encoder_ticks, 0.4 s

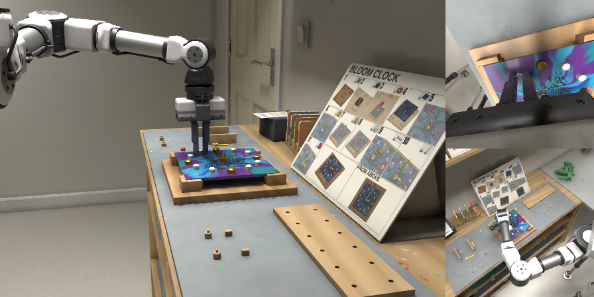R joints -54 100 95 111 82 82 63, 705 -12 890, 0 0 -100, 87 -49 0, 11. Torso joints 616. Base. Camera 42 -823 1182, 65 71 -27, 74 -67 0
1435,3191,3125,3314,2981,2978,2767,11,616,0,0,2048

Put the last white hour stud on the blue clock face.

1436,3192,3124,3312,2979,2979,2767,26,616,0,0,2048
